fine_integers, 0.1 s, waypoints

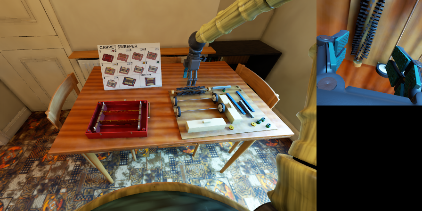R 794 -305 909, 0 2 -100, -100 5 0, 80. Base. Head -8 44. Camera 131 -12 1372, 71 -11 -70, -15 -99 0
79355,-30465,90853,-21602,22634,147,7956,0,0,0,-1481,7761

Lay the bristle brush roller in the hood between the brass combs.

80470,-33159,89853,-21593,22637,77,7939,17,0,13,-1512,7756
